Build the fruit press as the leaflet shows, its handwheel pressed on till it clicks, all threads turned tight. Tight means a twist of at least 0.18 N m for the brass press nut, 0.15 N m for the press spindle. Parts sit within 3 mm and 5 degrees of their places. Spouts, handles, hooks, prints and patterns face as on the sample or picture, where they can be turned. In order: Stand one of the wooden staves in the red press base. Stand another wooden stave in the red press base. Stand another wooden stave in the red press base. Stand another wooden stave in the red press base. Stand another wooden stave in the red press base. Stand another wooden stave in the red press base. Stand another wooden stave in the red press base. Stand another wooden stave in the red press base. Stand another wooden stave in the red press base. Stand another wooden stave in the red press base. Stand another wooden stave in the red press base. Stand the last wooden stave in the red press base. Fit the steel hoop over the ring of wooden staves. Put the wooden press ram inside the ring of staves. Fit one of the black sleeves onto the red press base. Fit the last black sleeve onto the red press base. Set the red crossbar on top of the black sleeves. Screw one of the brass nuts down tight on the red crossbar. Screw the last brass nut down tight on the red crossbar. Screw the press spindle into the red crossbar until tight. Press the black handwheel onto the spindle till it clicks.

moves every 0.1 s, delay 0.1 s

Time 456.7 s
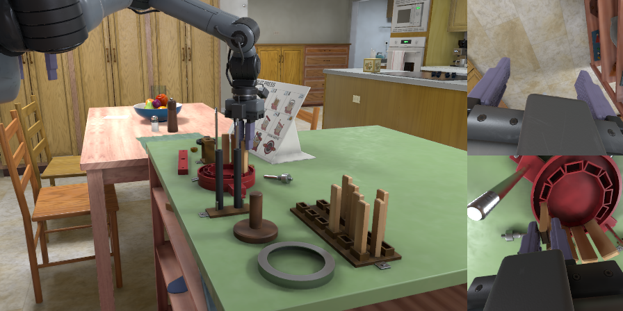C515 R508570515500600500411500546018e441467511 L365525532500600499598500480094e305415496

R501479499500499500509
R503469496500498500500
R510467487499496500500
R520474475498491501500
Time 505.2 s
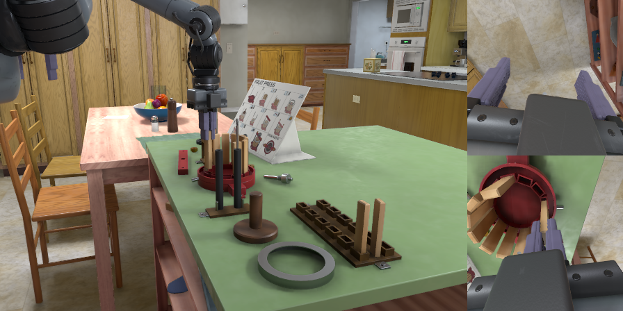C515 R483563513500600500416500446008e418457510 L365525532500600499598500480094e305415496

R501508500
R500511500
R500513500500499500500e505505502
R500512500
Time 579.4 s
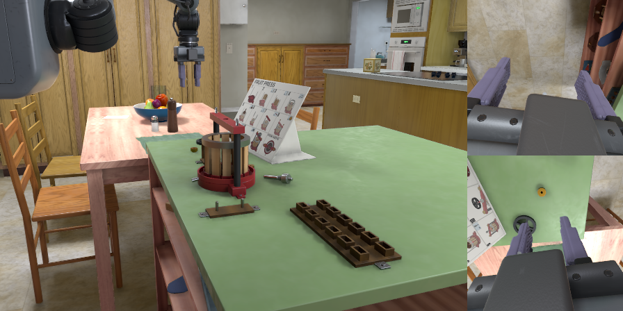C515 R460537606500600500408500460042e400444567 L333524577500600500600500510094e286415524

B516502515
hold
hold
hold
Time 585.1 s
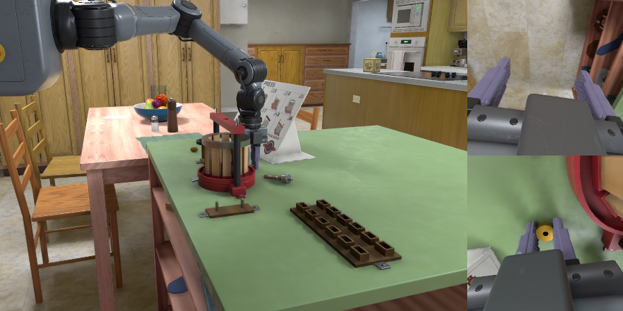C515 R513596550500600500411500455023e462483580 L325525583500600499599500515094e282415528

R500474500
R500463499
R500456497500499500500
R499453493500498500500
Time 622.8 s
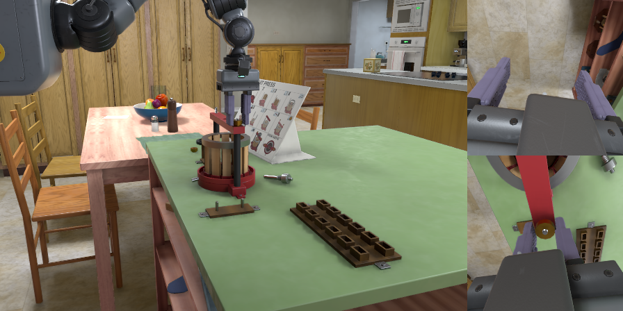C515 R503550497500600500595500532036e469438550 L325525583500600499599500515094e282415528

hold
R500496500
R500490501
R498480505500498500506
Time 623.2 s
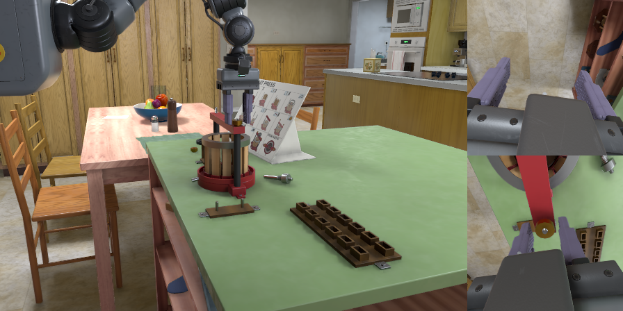C515 R503549497500600500595500532038e469438550 L325525583500600499599500515094e282415528

R495470512500495500500
R492468522500491500500
R488474533500486500500
R485485540500483500500
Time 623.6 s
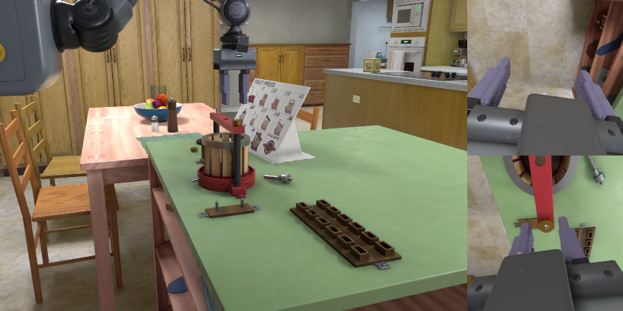C515 R501536504501600500591500541039e459433555 L326525583500600499599500515094e282415528

R484494543500482501500
R484500544500482501500e464500519
R484504544500481500500
R484508544501481500500
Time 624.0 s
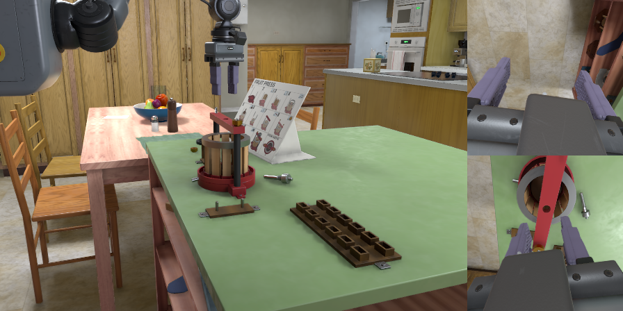C515 R494534523500600499576500565044e442432566 L326525583500600499599500515094e282415528

R485511544501482500500
R484512543500482500500
R484514543500482500500
R484515544500482501500
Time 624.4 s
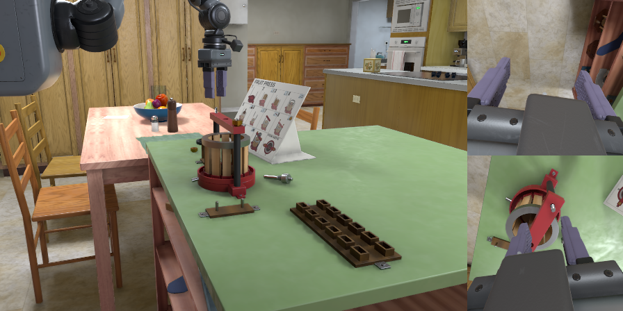C515 R487539542500600499555500584044e428435573 L325525583500600499599500515094e282415528

R484515544501482501500
R485516544501482500500e478510508
R485518543500482500500e479511508
R485519544500482500500
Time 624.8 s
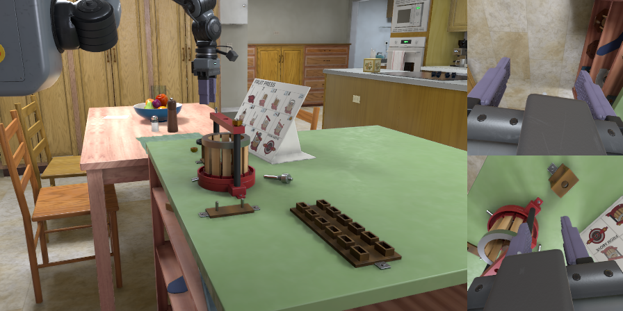C515 R480546562500600499530501595044e417441579 L325525583500600499599500515094e282415528

R484521544501481500500
R484523543501482500500
R485525542501482500500
R486528541500483500500
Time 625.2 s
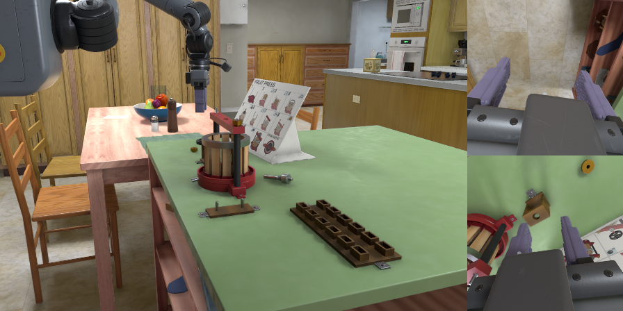C515 R473556581500600499502501600044e409448583 L325525583500600499599500515094e282415528

R486530539500484500500
R487534536501485500500
R488538532501486500500
R491541526501489500500
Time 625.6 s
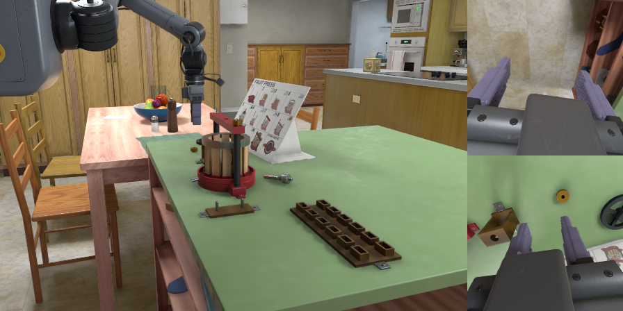C515 R467570598500600499478501598044e406459588 L325525583500600499599500515094e282415528

R494542518501493500500e505527509
R497536511500496500500e506523507
R499525505e504518505
R500514501e502508502
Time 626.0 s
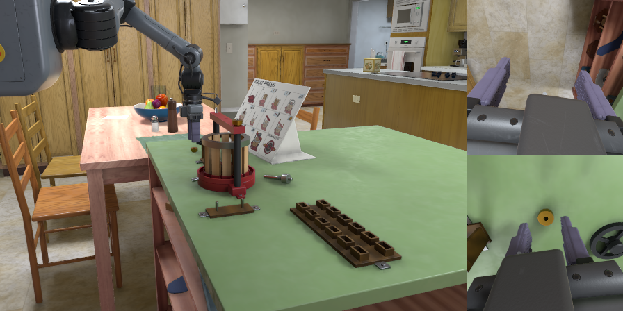C515 R465587605500600499468501595044e407471592 L325525583500600499599500515094e282415528

hold
hold
hold
hold
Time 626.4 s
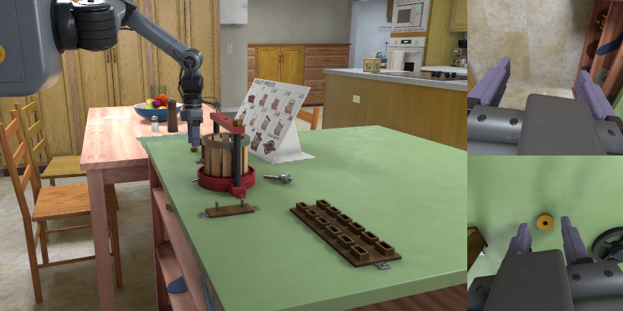C515 R465589605500600499469500595044e408473592 L325525583500600499599500515094e282415528

R500502500500494500500
R500504500500489500500
R500506499500485500500
R500508499500483500500
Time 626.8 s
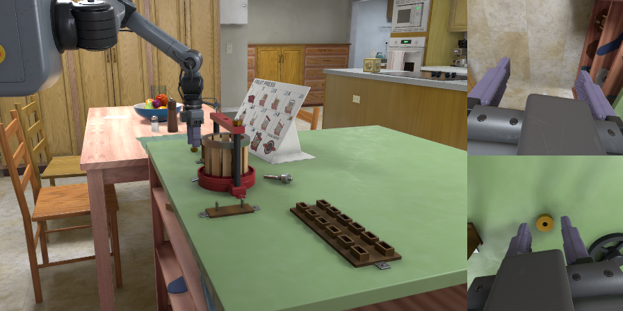C515 R465590605500600499458500591044e408474593 L325525583500600499599500515094e282415528

R500512499500488500500
R500514500500494500500
R500509500
hold
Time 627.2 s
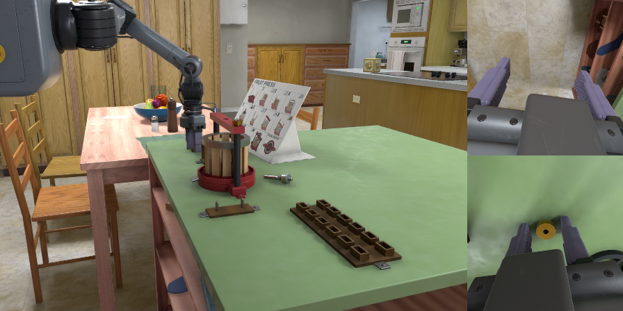C515 R465595605500600499445501583044e407479593 L325525583500600499599500515094e282415528

hold
R500500500501500500460
R500500500501500500460
R500500500500500500460
hold
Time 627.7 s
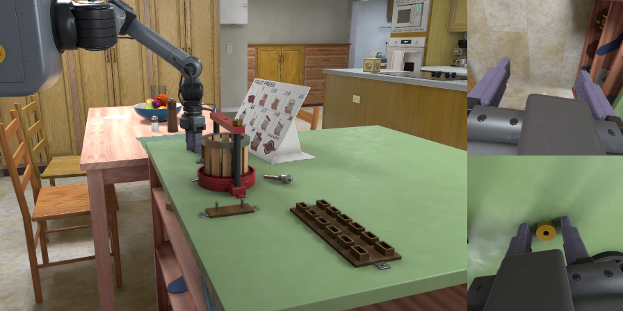C515 R465596605500600500445500583044e407480593 L325525583500600499599500515094e282415528

R500500500500500500462
hold
R500499500
R500493498500499500500
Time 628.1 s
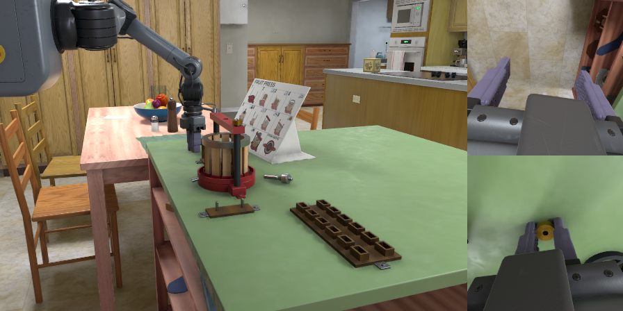C515 R465596605500600500445500583025e407480593 L325525583500600499599500515094e282415528

R502485496500498500500
R505474488500494500500
R508465479499490500500
R510462472499487501500
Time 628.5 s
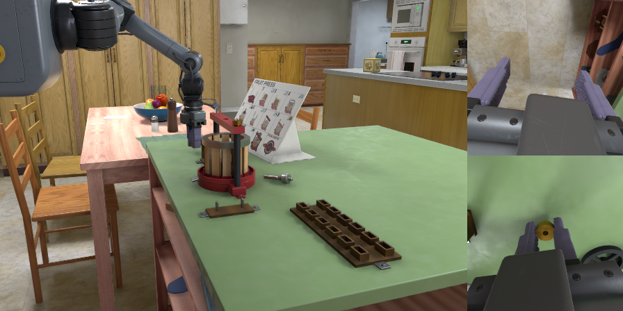C515 R466589602500600500441500581025e406476593 L325525583500600499599500515094e282415528

R512462468500485501500
R513463465500484500500
R513464464500483500500
R514465463499482501500e512479495
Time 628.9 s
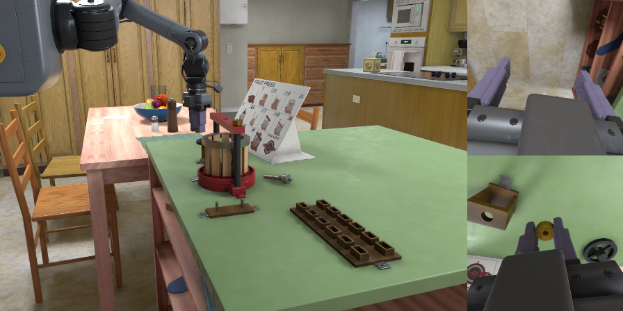C515 R471572588500600500425500566025e406467591 L326525583500600499599500515094e282415528

R515466462499482501500
R515466462500482500500
R514467461500482500500
R514468461499481500500e518475489
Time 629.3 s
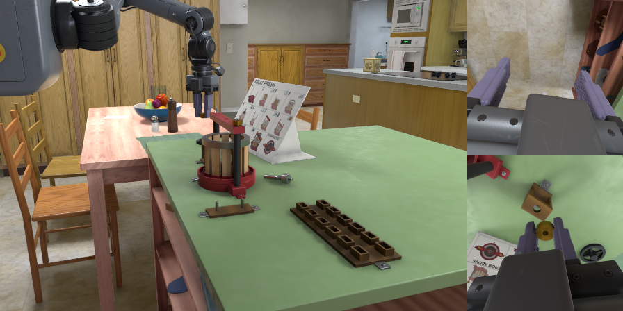C515 R477557572500600500410500543025e411459588 L326525583500600499599500515094e282415528

R515469461499481500500e521469485
R515472460499481501500e523476487
R514476460500482501500
R513485464500483500500
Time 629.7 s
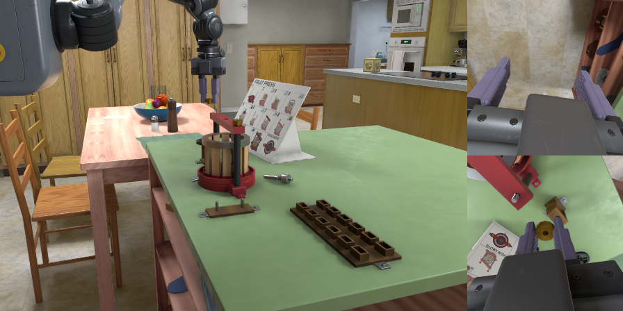C515 R483543554500600500401500516025e420448583 L325525583501600499599500515094e282415528

R512494469500485500500
R508504480499490500500
R504510491499495500500
R501508497
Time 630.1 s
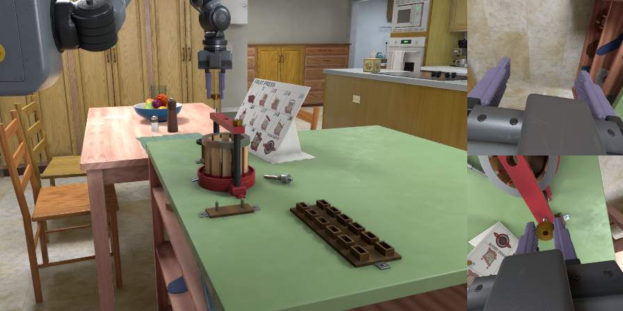C515 R488540541500600500400500495025e430447581 L326525583501600499599500515094e282415528

hold
hold
hold
R499501506
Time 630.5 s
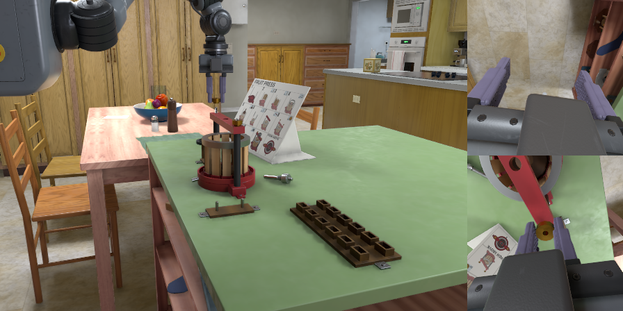C515 R488542540500600499400500494025e431448582 L325525583500600499599500515094e282415528

R499503511
R500505511
R500506507
R500508503
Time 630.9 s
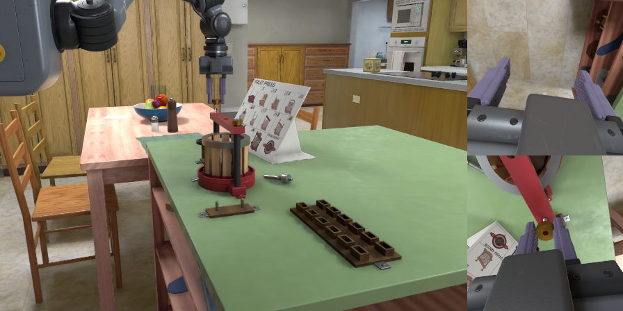C515 R488544544500600499400500494025e429449582 L325525583500600499599500515094e282415528

R500508501
R500508500
R500509501
R500507501
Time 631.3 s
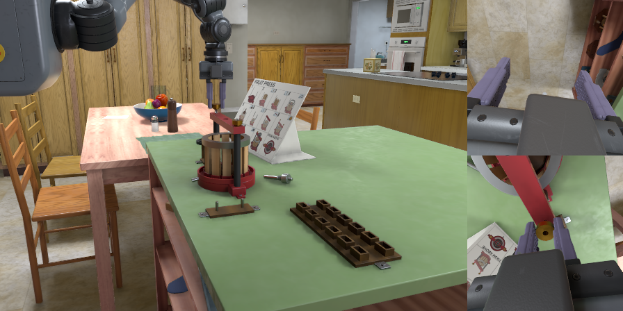C515 R488547545500600499400500494025e430451583 L325525583500600499599500515094e282415528

R500505501
R500503501
hold
hold
R500501501501523500500
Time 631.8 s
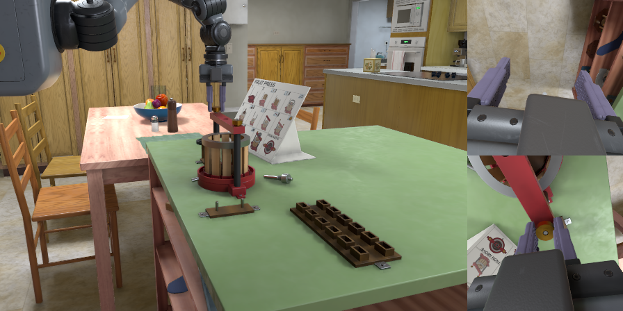C515 R488549544500600499400500494025e431452584 L326525583500600499599500515094e282415528

R500501501501546499500e501491495
R500501501500555499500
R500501501500556499500
R500501501500556499500
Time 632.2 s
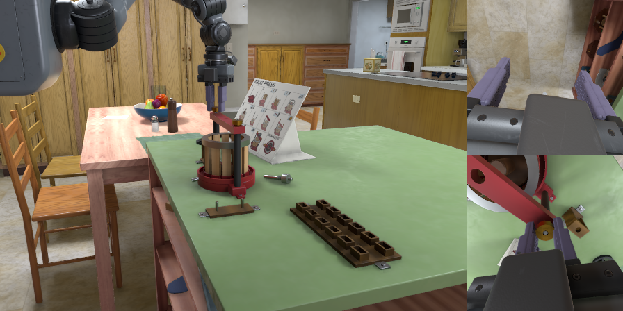C515 R488549544500600500411500546025e431449582 L326525583500600499599500515094e282415528

R500501501500555499500
R500501501500556499500e500490494
R500501501500556500500
R500501501499556500500
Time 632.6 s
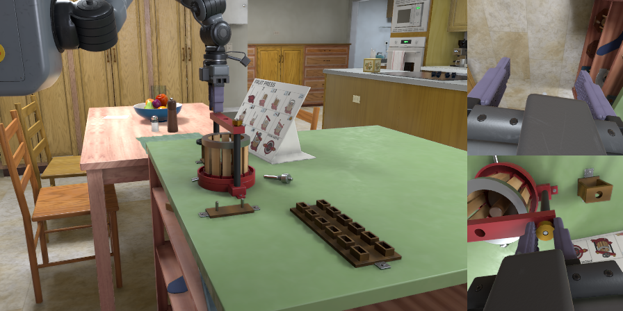C515 R488549544500600500475500597025e432446580 L325525583500600499599500515094e282415528

R500501501499556500500
R500501501500556499500
R500501501500556499500e500491493
R500501501500556500500
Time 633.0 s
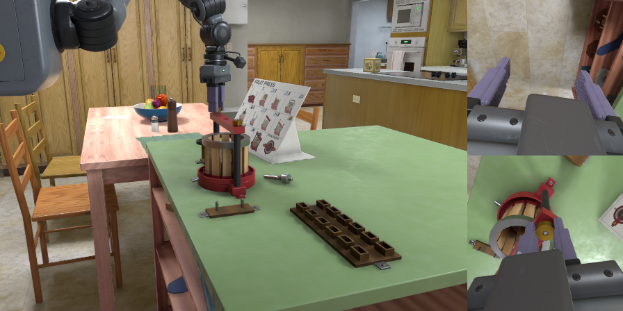C515 R488549544500600500555500583025e432442578 L326525583500600499599500515094e282415528

R500501501500556500500
R500501500500555500500
R500501500500556500500
R500501500500556500500e502490492
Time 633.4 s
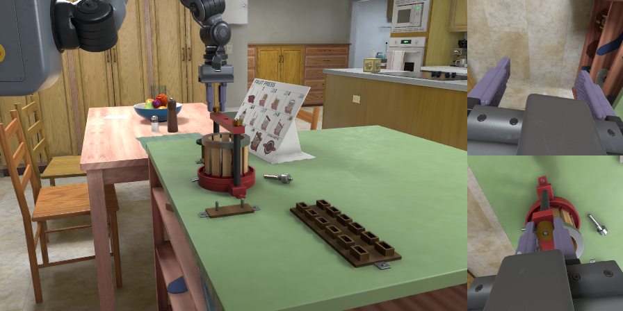C515 R488549544500600500599500516025e432439575 L325525583500600499599500515094e282415528

R500501500500552500500
R500501500500533500500
hold
R500500500499502500500
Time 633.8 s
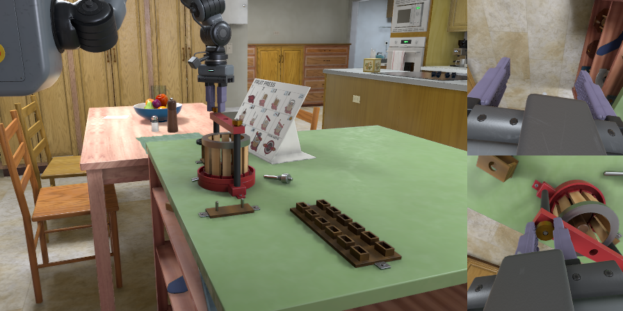C515 R488549544500600500586500449025e433435572 L325525583500600499599500515094e282415528

hold
hold
R500501500500500500510
hold
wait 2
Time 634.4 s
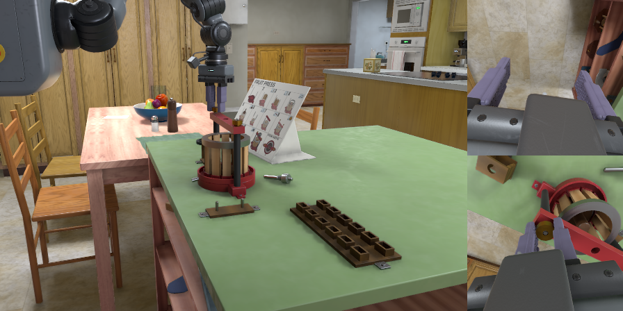C515 R488549544500600500585500447025e433435572 L326525583500600499599500515094e282415528

hold
R500500500
R500499500500497500500
R500499500500477500500
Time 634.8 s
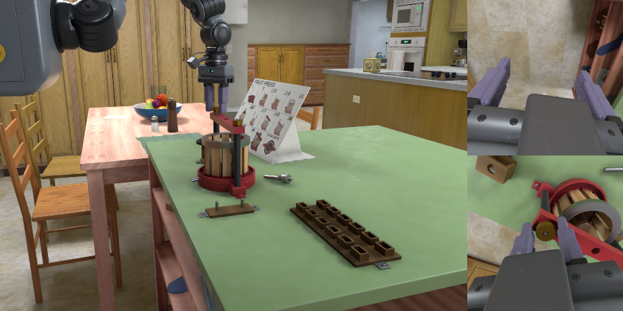C515 R488550544500600500585500447035e433436572 L325525583500600499599500515094e282415528

R500500500500456500500
R500500500500447500500
R500500500500446500500e499506505
R500500500501445500500
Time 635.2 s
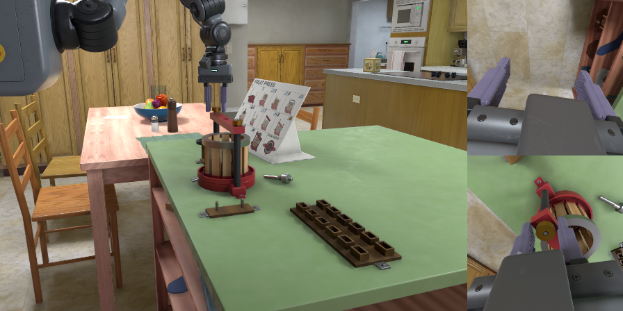C515 R488549544500600499600500499035e432438575 L325525583500600499599500515094e282415528

R499500500501445501500
R500500500500446501500
R500500500500445500500
R500500500500445500500
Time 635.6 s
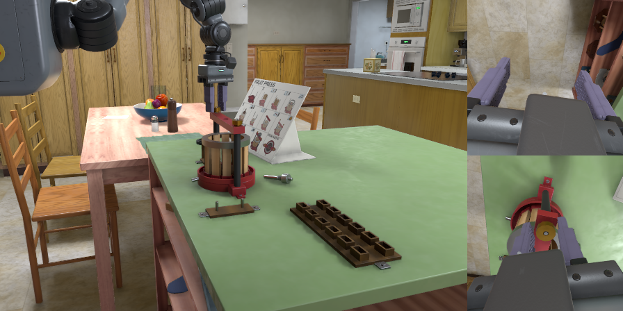C515 R488549544500600500568500573035e432441577 L325525583500600499599500515094e282415528

R500500500500445500500e499506504
R500500500501445500500
R500500500501446501500
R500500500500446501500
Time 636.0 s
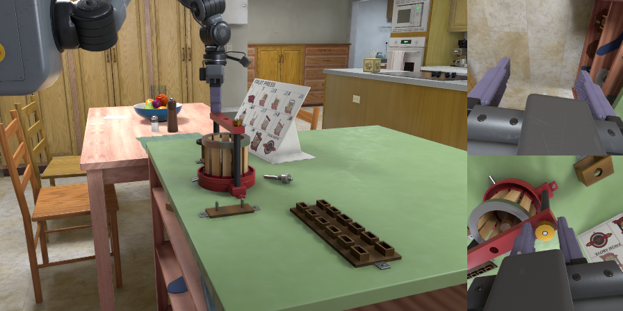C515 R488549545500600500492500600035e432445580 L325525583500600499599500515094e282415528

R500500500500445500500
R500500500500445500500
R500500500500445500500e500506502
R500500500501445501500
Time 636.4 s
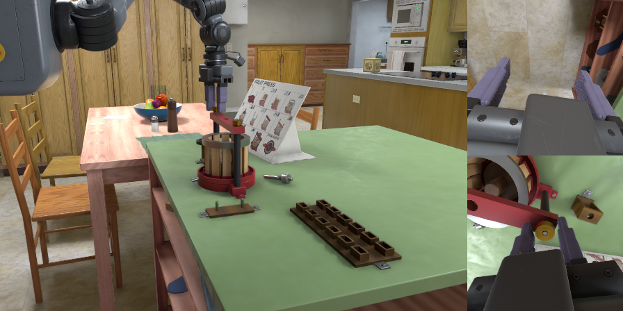C515 R488549545500600499421500562035e431449582 L325525583500600499599500515094e282415528

R499500500501445501500
R500500500500446500500
R500500500500446500500
R500500500500445500500
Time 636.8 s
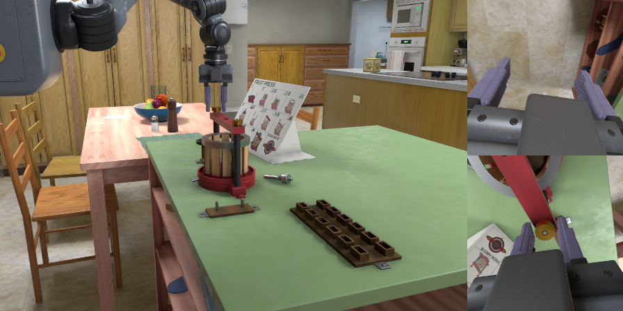C515 R488549545500600500401500484035e431452584 L325525583500600499599500515094e282415528

R500500500500445501500e501505502
R500500500500445501500e501495497
R500500500501445501500e501491496
R500500500501445500500
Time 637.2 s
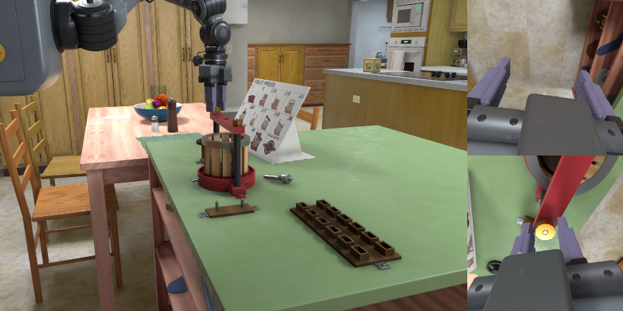C515 R488549545500600499445500416035e431453584 L325525583500600499599500515094e282415528

R500500500500449500500e500503501
R500500500500468500500
hold
hold
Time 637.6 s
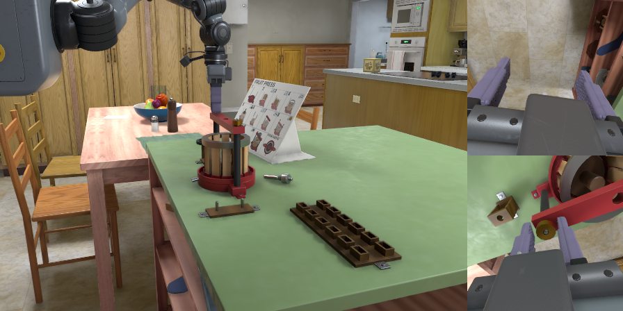C515 R488549545500600500511500401035e431453584 L325525583500600499599500515094e282415528

R500500500500500500492
hold
hold
hold
R500500500500500500492
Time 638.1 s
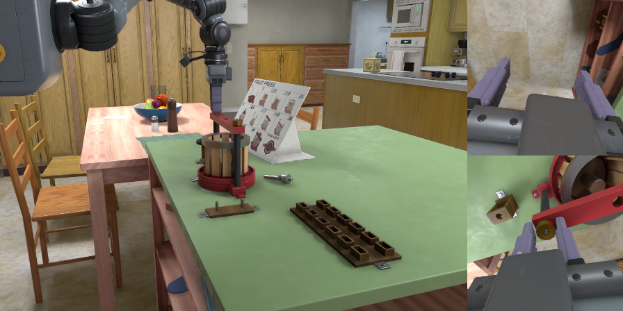C515 R488549544500600500513500401027e431453584 L325525583500600499599500515094e282415528

hold
R500500500500504500500
R500500500500524500500
R500500500499544500492
